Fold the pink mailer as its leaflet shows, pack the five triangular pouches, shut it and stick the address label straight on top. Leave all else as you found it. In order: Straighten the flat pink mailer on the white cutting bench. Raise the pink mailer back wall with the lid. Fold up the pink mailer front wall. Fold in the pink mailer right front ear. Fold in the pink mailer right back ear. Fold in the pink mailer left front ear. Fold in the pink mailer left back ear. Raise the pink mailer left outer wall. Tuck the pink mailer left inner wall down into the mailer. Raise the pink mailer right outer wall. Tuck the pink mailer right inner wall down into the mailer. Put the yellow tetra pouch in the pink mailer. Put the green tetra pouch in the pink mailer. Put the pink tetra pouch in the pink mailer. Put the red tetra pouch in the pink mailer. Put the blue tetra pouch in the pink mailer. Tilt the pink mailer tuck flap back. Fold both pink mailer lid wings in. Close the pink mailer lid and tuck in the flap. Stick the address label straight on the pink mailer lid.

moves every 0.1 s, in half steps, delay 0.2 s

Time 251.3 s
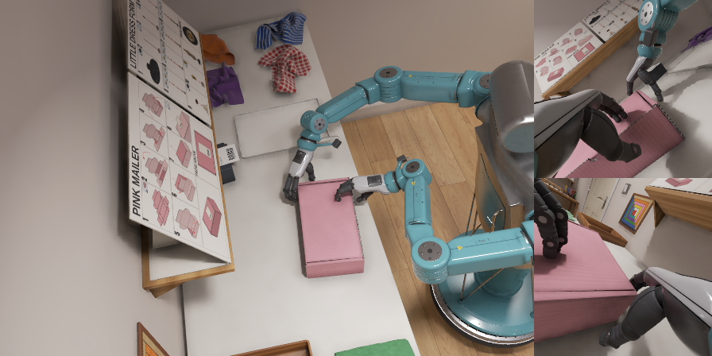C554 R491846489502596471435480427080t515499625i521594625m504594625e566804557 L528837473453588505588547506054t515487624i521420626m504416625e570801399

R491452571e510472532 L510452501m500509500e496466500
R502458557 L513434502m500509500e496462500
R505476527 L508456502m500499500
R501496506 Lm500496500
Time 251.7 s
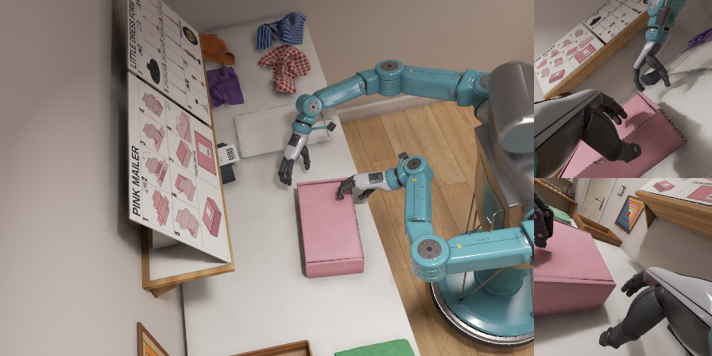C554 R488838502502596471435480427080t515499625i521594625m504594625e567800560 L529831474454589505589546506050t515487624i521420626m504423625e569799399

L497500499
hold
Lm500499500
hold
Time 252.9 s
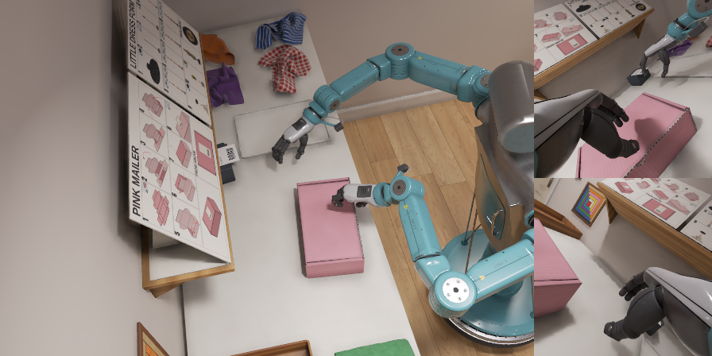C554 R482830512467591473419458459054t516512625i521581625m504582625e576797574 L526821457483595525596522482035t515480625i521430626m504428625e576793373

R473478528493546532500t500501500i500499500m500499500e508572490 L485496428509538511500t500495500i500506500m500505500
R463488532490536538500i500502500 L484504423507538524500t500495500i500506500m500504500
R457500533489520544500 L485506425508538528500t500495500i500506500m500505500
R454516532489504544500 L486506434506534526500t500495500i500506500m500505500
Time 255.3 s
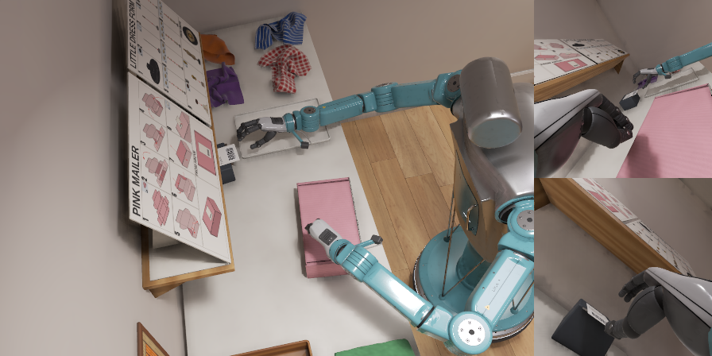C554 R448828530417552478449415492050t515514625i521579625m504579625e567831568 L502819433482588544567544440000t514459623i522449626m504450625e581800352

Lt501498500
hold
Lt501497500
R492506498t500504500i500496500m500496500 Li499502499
R462526490498498504500t500505500i500495500m500495500
R441544484t500505500m500495500
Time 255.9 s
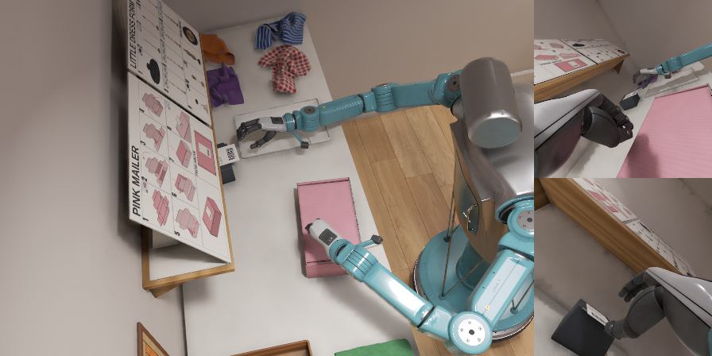C554 R448828530417552478449415492050t515514625i521579625m504579625e567831568 L502818433482588544567544440000t514459624i522449626m504450625e581800352

R447548481498498501500t500505500i500496500m500495500
R466532486t500505500i500496500m500495500
R480518491i500496500m500495500
R490508494t499505500i500496500m500495500
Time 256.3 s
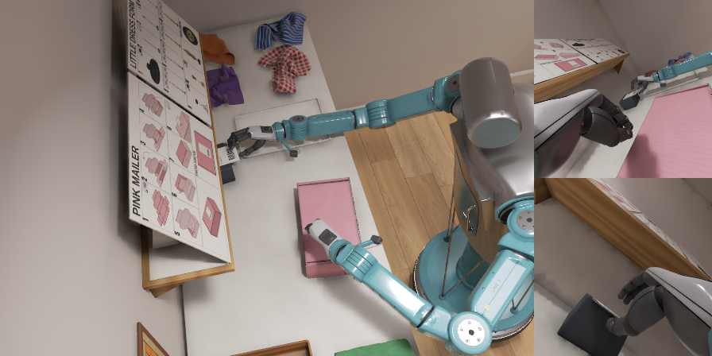C554 R438836527417550476450414492037t516520625i521573625m504572625e560834553 L502819433482588544567544440000t514458624i521449625m504450625e581800352

Rt499505500i500496500m500495500
Rt500505500i500496500m500495500
Rt500505500i500496500m500495500
Rt500505500i500496500m500495500
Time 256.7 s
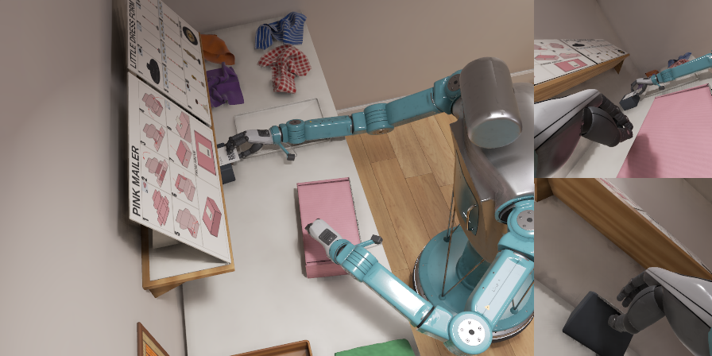C554 R436838526417550476451413492026t515526625i521568625m504566625e558834547 L502818433482588544567544440000t514458624i521449625m504450625e581800352

Rt500505500i500496500m500495500
Rt500505500i500496500m500495500
Rt500505500i500496500m500495500
Rt500505500i500496500m500495500
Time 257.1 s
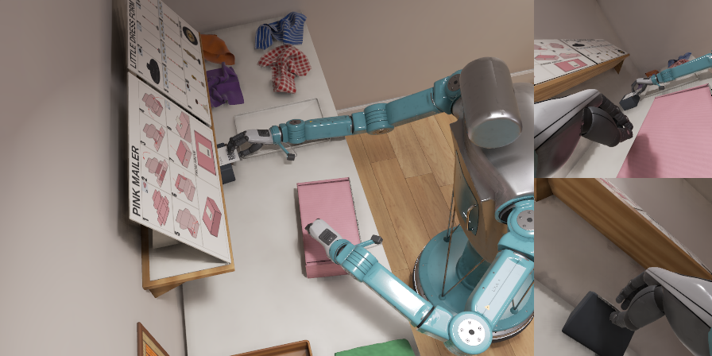C554 R436838526417550476450413492015t515532625i521563625m504560625e558834547 L502818433482588544567544440000t514458624i521449625m504450625e581800352

Rt500506500i500495500m500495500
Rt500506500i500495500m500495500
Rt500502499i500495500m500500499
Rt500500499i500495500m500500499
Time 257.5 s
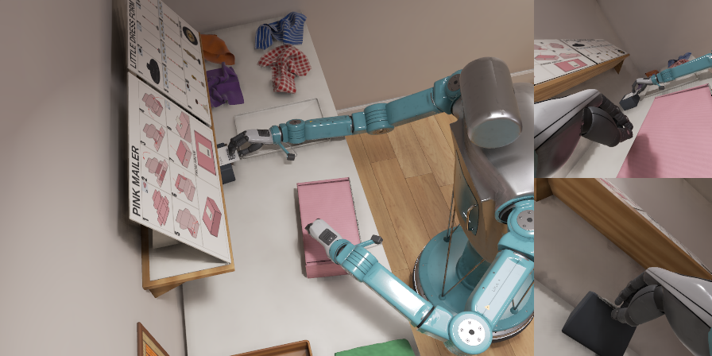C554 R436838526417550476451413492004t515537625i521558625m504555626e558834547 L502818433482588544567544440000t514458624i521449625m504450625e581800352

Ri500495500
R500498500t500507499i500498499m500496499
R498492501t501513497i500497498m500495499
R496482500t501517495i500494497m500494498
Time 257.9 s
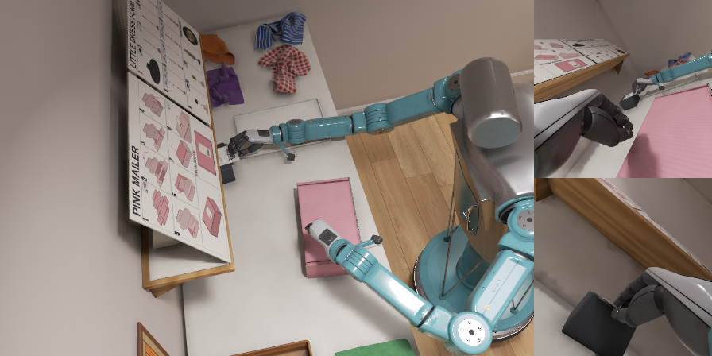C554 R436838526417550476451413492002t515537624i521553626m504555625e558834547 L502819433482588544567544440000t514458624i521449625m504450625e581800352

R492472498t501514495i499493496
R489462497i499492497m500493497
R484450496t501511496m500493497
R478442494i500492497
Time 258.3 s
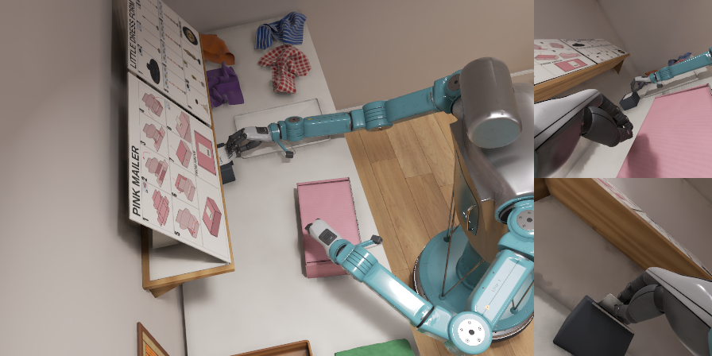C554 R435833526417550476450414492000t515543624i521553625m504554626e557832549 L502819433482588544567544440000t514458624i521449625m504450625e581800352

R477436493
R480430493
R485422495
R491430496
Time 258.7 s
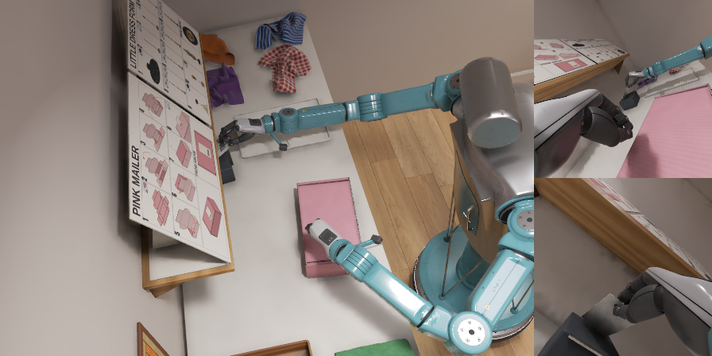C554 R430820524417550476451413492000t515543624i521553625m504553626e553823551 L502818433482588544567544440000t514458624i521449625m504450625e581800352

R497458499
hold
hold
hold
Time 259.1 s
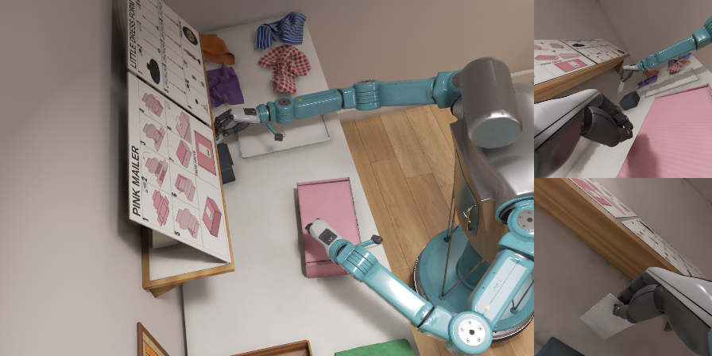C554 R429809524417550476450414492000t515543624i521553625m504553626e549812555 L502818433482588544567544440000t514458624i521449625m504450625e581800352

hold
hold
R533496469500502500500
R570494437500506500500
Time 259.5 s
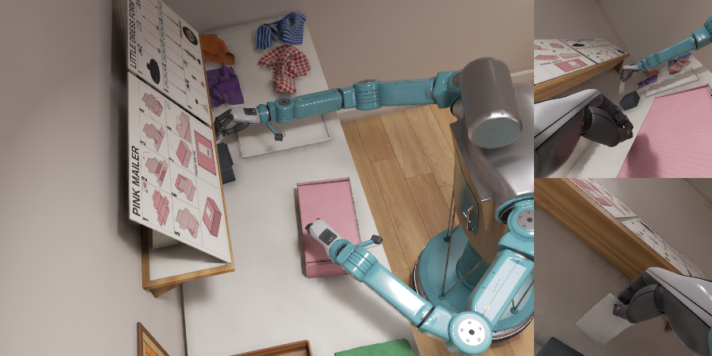C554 R429809524417550476450413492000t515543624i521553625m504553626e549812555 L502818433482588544567544440000t514458624i521449625m504450625e581800352

R593496421500506500500e528512551
R602496413499508498500e521512532
R606496409499508498500e514516512
R609494405500508500500e505522492
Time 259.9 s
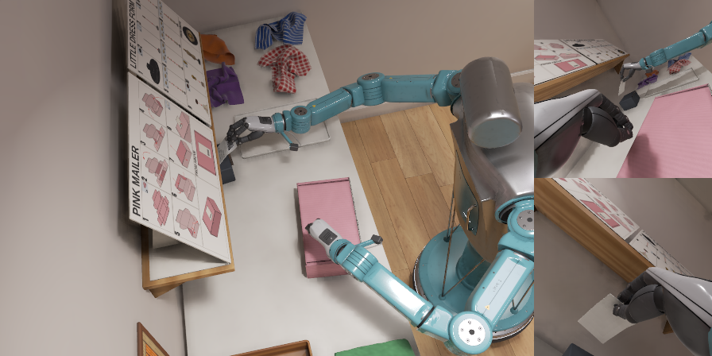C554 R443807511416550479450413494000t515543624i521553625m504553626e554814563 L502818433482588545567544440000t514458624i521449625m504450625e581800352

R609494405500508500500e498526473
R609496405500508500500e493528457
R607500406500508500500e489532443
R607504406502510499500e488534426
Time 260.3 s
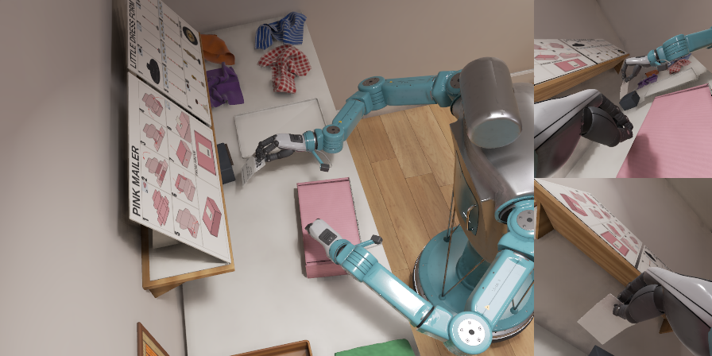C554 R466807491415550484450414498000t515543624i521553625m504553626e555819563 L502818433482588544567544440000t514458624i521449625m504450625e581800352

R607508406502510499500e489536411
R609506405500508500500e494532401
R608508403500508500500e499530389
R608506403500510500500e505524380
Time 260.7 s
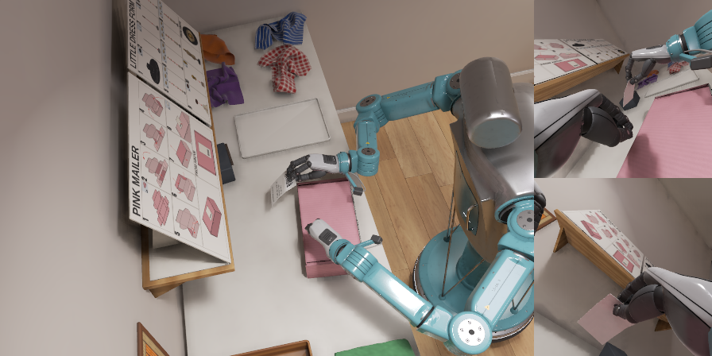C554 R489808471414550490449414501000t515543624i521553625m504553626e553826548 L502819433482588544567544440000t514458624i521449625m504450625e581800352

R590520425501508502500e514524406
R556544464501504506500e521528462
R534558494501502509500e523532503 L496502509
R530556503499500510500t500510496i499491496e522530513 L491506524
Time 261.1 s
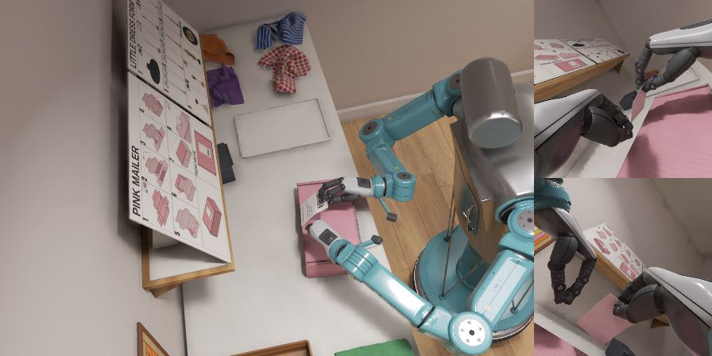C554 R509811454413549494451413503000t515543624i521553625m504553626e554831526 L502818433482588544567544440000t514458624i521449625m504450625e581800352

R532548502e521526511 L487510533503500501500
R530542503499500503500e517522506 L488512538
R524532502 L488512538
R519524500 L487510536500498500500
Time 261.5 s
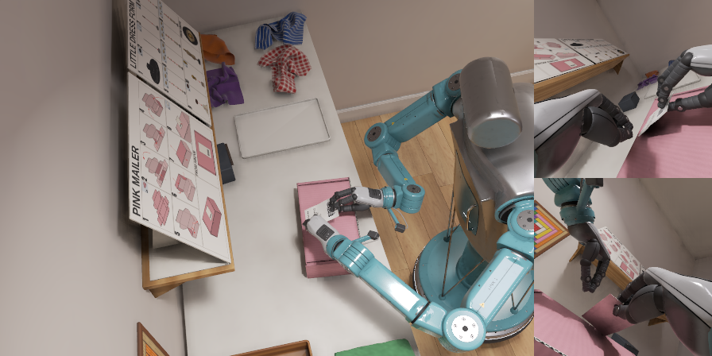C554 R515822454410544494456410504000t515542624i521553625m504553625e559838527 L500820438482587545567544441000t514458624i521449625m504450625e578801354

R512514500 L489506528
R505506501 L497504514
hold
hold
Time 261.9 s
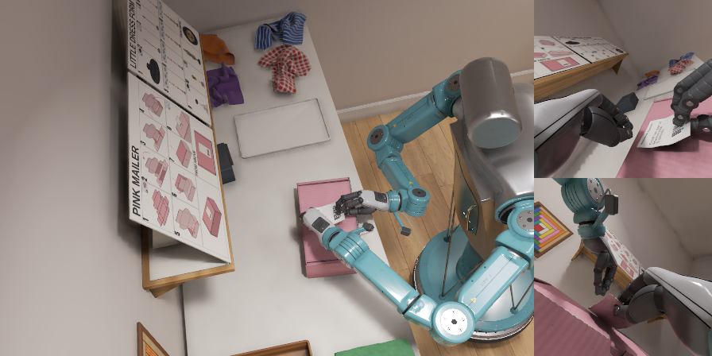C554 R519826455410544494456410504000t515542624i521553625m504552625e561841528 L498822445482587545568544441000t514458624i521449625m504450625e574802359

hold
L510516540
L518534573
L515544561503500501500
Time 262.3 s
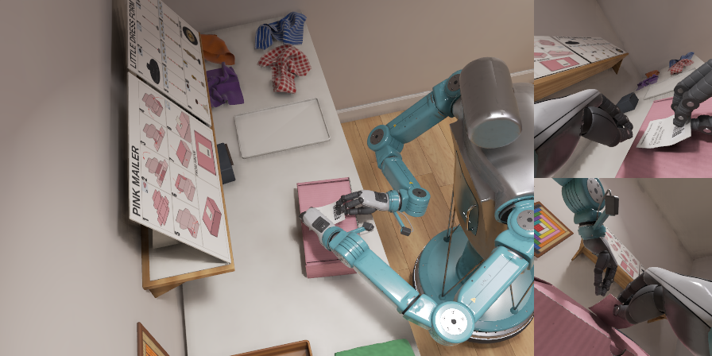C554 R519827455410544494456410504000t515542624i521553625m504552625e561841528 L498822445482587545568545441000t514458624i521449625m504450625e574802359

L506544522
L500540500
L499532498
R500502500 L500522500t501492497i499507498m500502499
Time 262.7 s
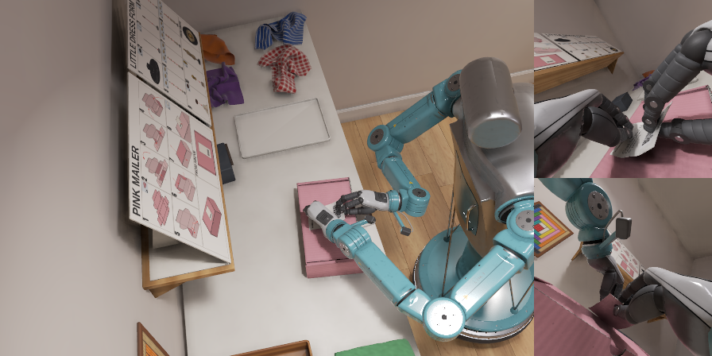C554 R519827455410544495456410504000t515542624i521553625m504553625e561841528 L501831455482587546568545442000t514458624i521449625m504450625e571806363

R502506499 Lt503478489i498517492m501507496
R503510501 L500508500t505466480i497526486m501512493
R503510501e511512503 L503496501t506465480i497527485e497486499
R500508500e511510503 L520494502
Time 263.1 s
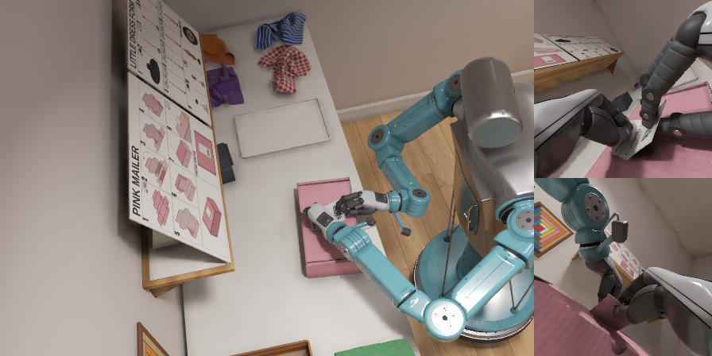C554 R519827455410544494456410504000t515542624i521552624m504553626e562841528 L501832455480586547567547442000t514455622i521450625m504450624e572808363

L534496503i497525486
Ri499494497m501494496 L526510501
L510520501m499513493
L502518499
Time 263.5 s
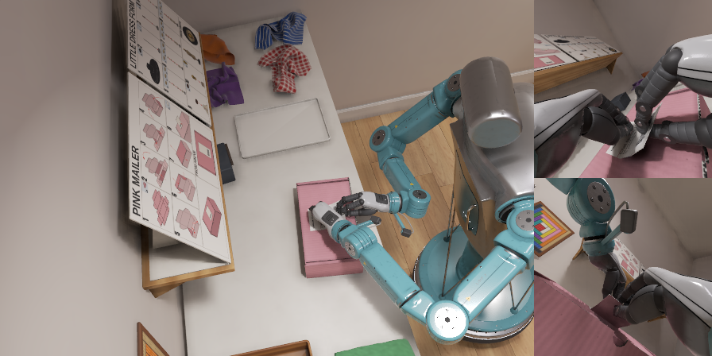C554 R520829455410544495456410504000t515542624i521552624m504553626e563843528 L505832455482587546568545442000t514452622i521451625m506449625e573807361

Lt506472482i497523487m499511494
Lt505479488i498517491m500509496
Lt504487493i499512495m501506498
Lt503496497i501505499m502503500
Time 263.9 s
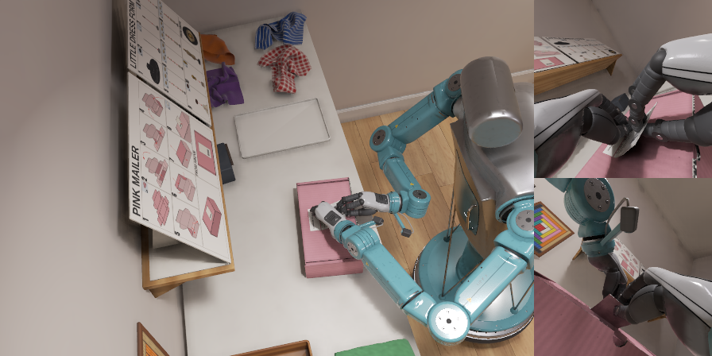C554 R520829455410544494456410504000t515542624i520552624m504553625e563842528 L506832456481586547567547442000t512450621i521453624m502450624e574808361

Lt501503500i501500500m501501501
Lt499506501i498497501m500500501
Rt500506498i500497499m500497499 Lt499505501i499497501
R500498500t500499500i500499500m500499500 Lm500499501
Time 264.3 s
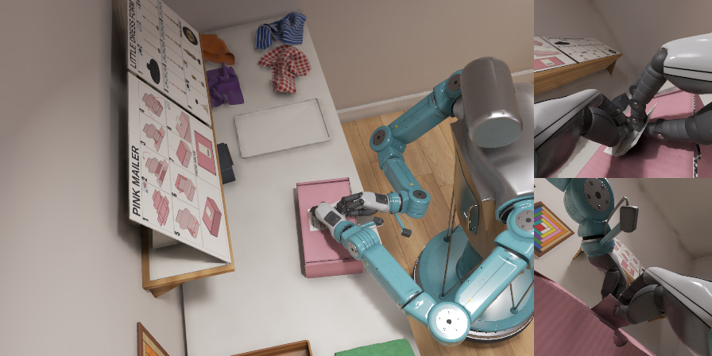C554 R520829455410544494456410504000t515542624i520552624m504553625e563843528 L506832455480586547567547442000t513453621i524453624m503449624e574808361

R500496500i500501500m500501500 Lt500504501i500498501
R500496500t500498500i500502500m500502500
R500496500t500498500i500503500m500503500
R503494501t500498500i500503500m500503500 Li501499500
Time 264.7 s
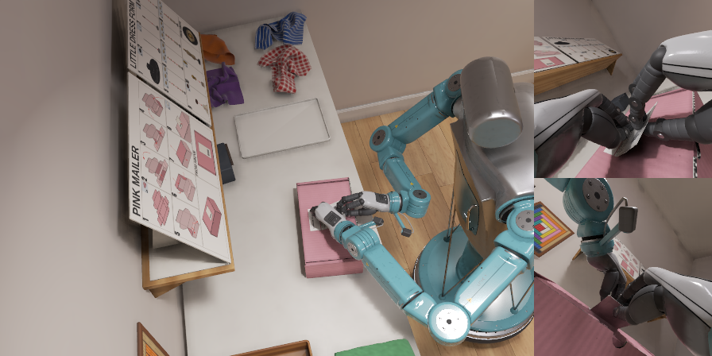C554 R520828455410544495456410504000t515539624i520553624m504554625e563842528 L506832455480586547567547442000t513454621i523451625m503449624e574808361

Rt500491500i500510501m500509500 L507512500498500497500t501497499i500504499m500502501
R504494500t500486499i501514501m500512500 L523498500498502497500t501493498i499506498m500503500
Rt500486499i501510501 L527502502t502492498i498507497m500504499
R502496499t500489498 L515518502m501505498
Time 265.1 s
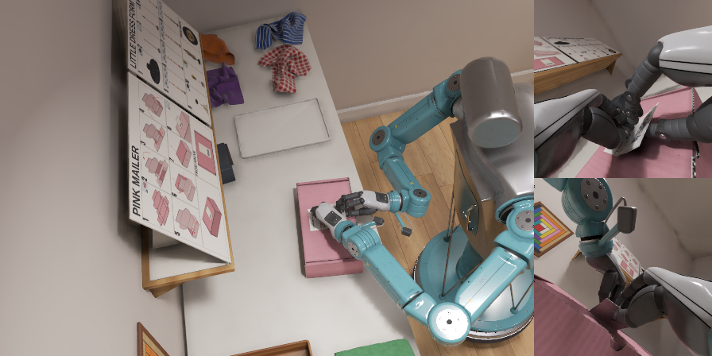C554 R520827455410544495456410504013t515532625i520560625m504561625e563842528 L507832455481586546567546442000t513454620i524451625m503448626e574808360

Ri500501500 L505526501t502493498i497507497m501504498
Rt501498499i500501500 Lt502497500i498504499m501503499
Rt501501500 Lt502501501i498502499m501502499
Rt501502500 Lt503500501i498504498m501503499
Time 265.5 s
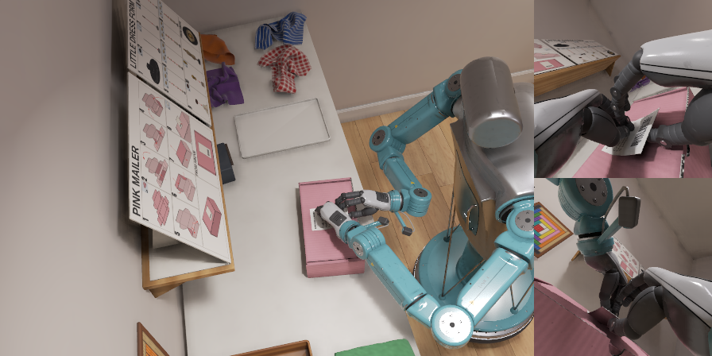C554 R520827455410544495456410504034t514519623i521567625m504568625e563842528 L510832455480586547566547442000t513452621i523452625m503448625e575808359

R503500501t501504501 Li498503498
R507500500t501505501 Lt503498500i498504498m501504499
R512500500t501505501 Lt503497499
R514500501t501506500e510512497 Lt503496499i499505498m500505499
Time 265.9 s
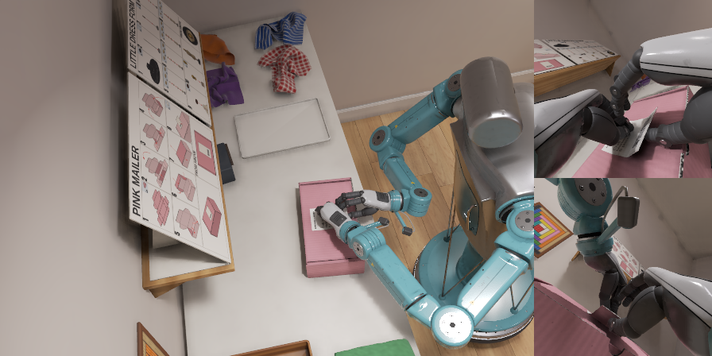C554 R520827455410544495456410504033t515520624i521568625m504568625e563842528 L510832455480586547566547442000t513453622i522452625m504448625e576809359

R516498500e517516497 Lt504495499i499506498
R519498500t501506499e519518496 Lt504494498i499507497m500506498
R522498501t500504499e517514497 Lt504493498
R517502501t499500500 Lt504492497i499508496
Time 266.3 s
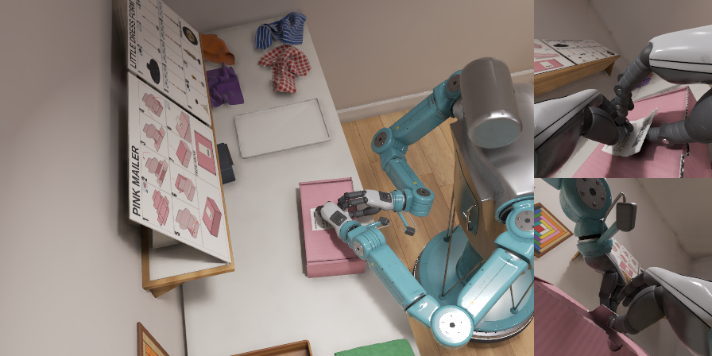C554 R523826455410543495456410504028t516525625i521568625m504568625e565844527 L510832455481586547566547441000t512453622i521452625m503448625e576809359

R517500501 Lt504491497m501507498
R519500500t499498500e514514496 Lt504491496i498509496
R514500501e517514497 Lt504490496i498509496m501508497
R507502500 Lt504489496i498510496
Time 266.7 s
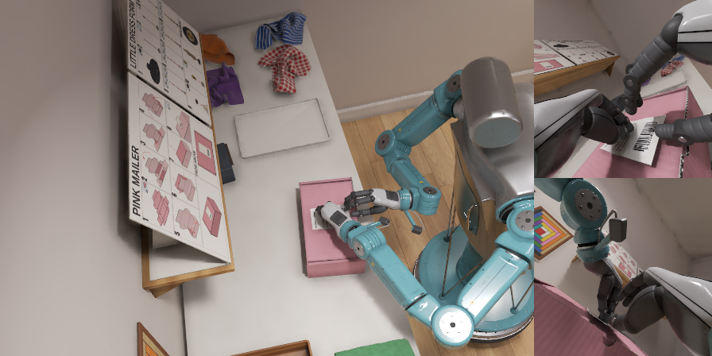C554 R528826455410544494456410504027t515526624i521568625m504568625e568846527 L510832455480586547566547441000t512451622i522452625m503448625e576809359

Lt505488495i498511495
Lt505488494
Lt505487493i498512494m501509496
R497500507 Lt506489495i500510495m501508497
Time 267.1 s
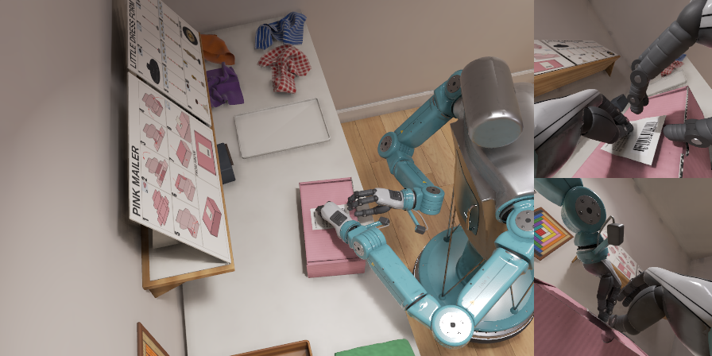C554 R529826455410544494456410504028t515525624i521568625m504568625e570848526 L510832455480586547566547441000t512450622i520452625m503447625e576809359

R497492534 Lt504497499i502504499m501505499
R494486564 L497520499t504505501i503498501m501502500
R484484579e507502578 L498506501t502505501i502498501m500502500
R474484581e512500582 L505490501
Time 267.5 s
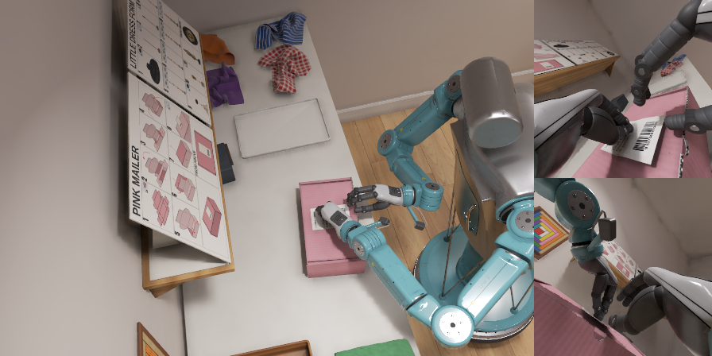C554 R529825460410544494456410504028t515525624i521568625m504568625e570848529 L510832455480586547566547441000t512451621i522452625m503447625e576809359

R463488578e506488585 L538488505i501498501
R459490576e500474586 L568492508500502500500t501503500i501498501m500501500
R456490575e500466586 L553514508
R454492574e504464584 L520530502499502498500i501498501
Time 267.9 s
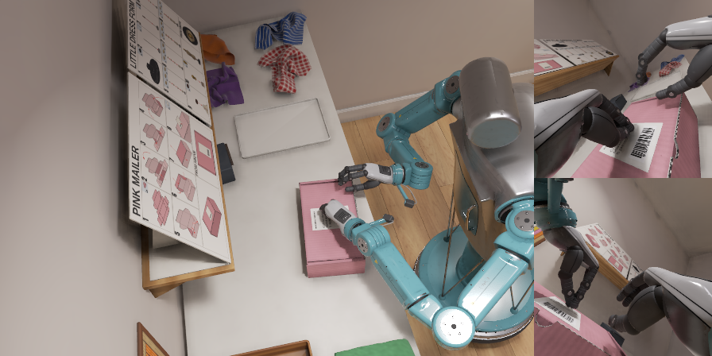C554 R523822477410544494456410504028t515525624i521568625m504568625e571847546 L515831456482587546567545441000t512454621i523452625m503448626e576808358

R453492573e507460582 L501526502
R455492573e512456579 L500518500
R454492574e517452579 L500504500
R455494569e518454569 L493488500
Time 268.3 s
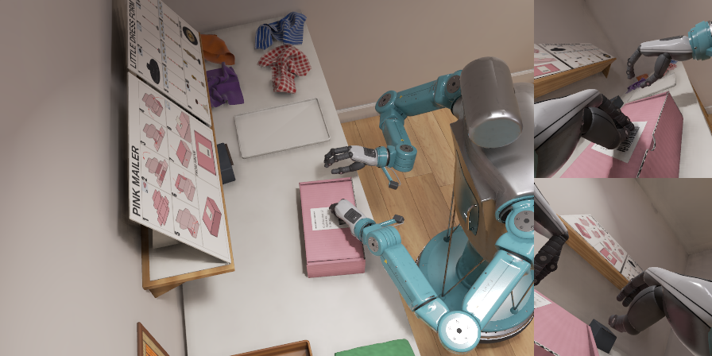C554 R514820493410544494456410504028t515525624i521568625m504568625e572840564 L520833457481586547566546440000t513455621i524451625m503448625e579810356

R473496544 L460480499
L424480497i499500500m500501500
L406494495i499501500
L414510496t500500501
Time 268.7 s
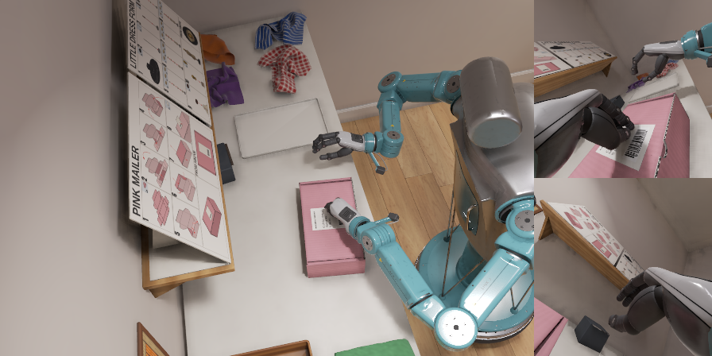C554 R507819504410544494456410504028t515525624i521568625m504568625e576831578 L515830456483587546566545440000t513456621i524450626m503448626e577808357

R500500500 L447526497m501501499
L480534498
L497526499i500501499m501501499
L499522498
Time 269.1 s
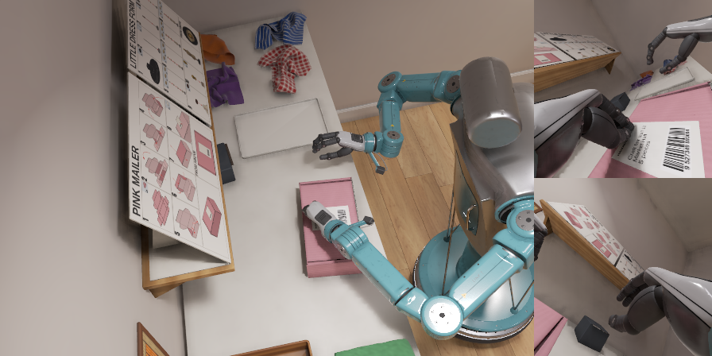C554 R507819504410544494456410504028t515525624i521568625m504568625e576831578 L500832456483587547566545440000t512457622i523451625m504449625e570806364

L499508498t501497499i499502499m500502500e499494498
L500488496t502495499i499502499m500503500e498484497
L503460489t502494499i499503499e503476489
L509440483t503493498m500504498e506470483
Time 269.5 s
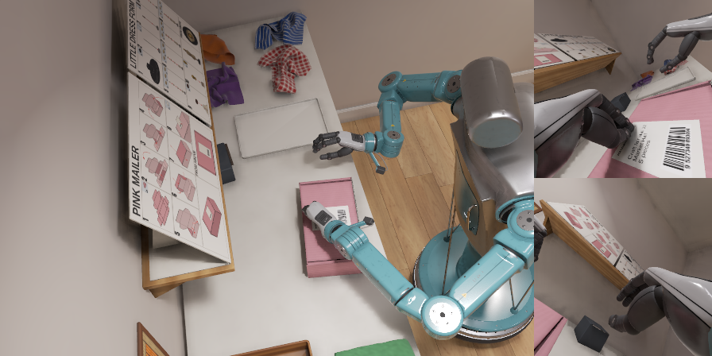C554 R507819504410544495456410504028t515525624i521568625m504568625e576831578 L500832456483587546566545440000t512456622i522453625m504449625e570806364

L509456488t503492498i499504498
Lt503491497
L500498500t504490497i498506497m501505498
hold
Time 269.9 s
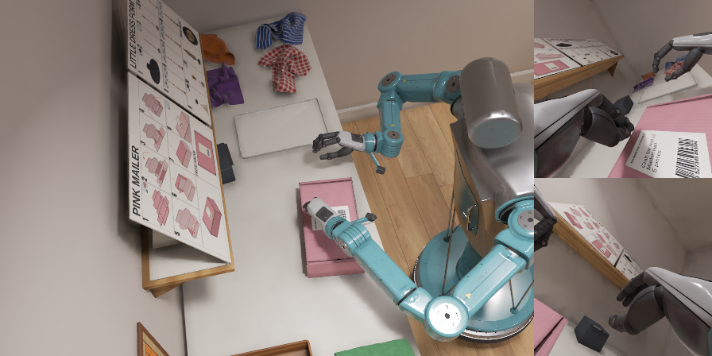C554 R507819504410544494456410504028t515525624i521568625m504568625e575831578 L501823453483587546566545440000t512455622i522453625m503449625e571802362

Lt503497500i499500500m501502499
Lt502501500i500497501m500501499
Lt502501500
hold
Lt502499500i501499500
hold
Rt500494500i500506500m500506500 L503486482t502501500i501497501m500500499
Rt500492500i500509500m500509500 L506462448t501509501i501490502m500493500
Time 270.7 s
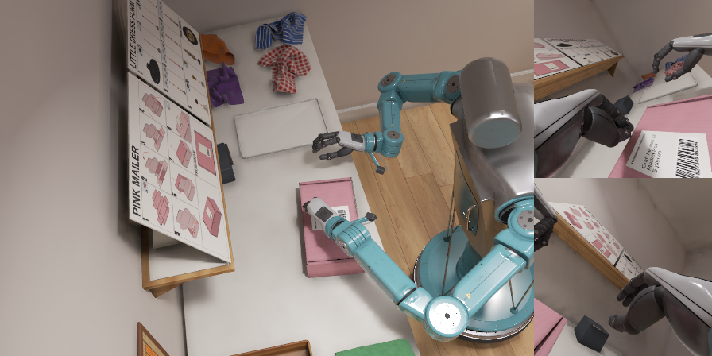C554 R507819504410544494456410504028t515525624i521568625m504568625e575831578 L501823453483587546566545440000t512457623i522452625m503448626e571801362

L519450419t501518501i501480502m500488501
L536460408t501519501i501479501m501484500
L547472407i500485500
L550476407t501506500i499493499
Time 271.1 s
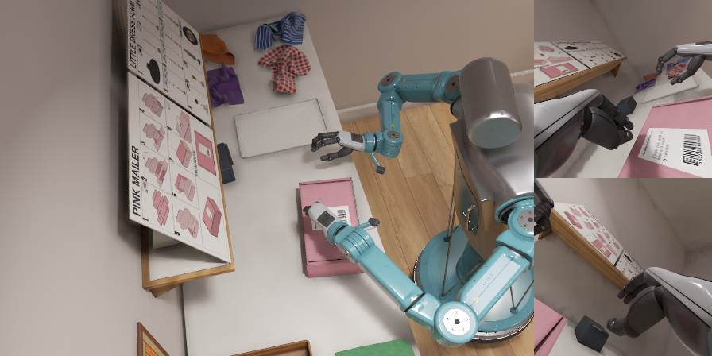C554 R507819504410544494456410504042t515519624i521576625m504576625e576831578 L503817444483587546566545440006t513464624i523444627m503442626e576799356

L551474406
L551474406t501500500i499500499e581482456
L540480427
L519490465t501499500i499501499
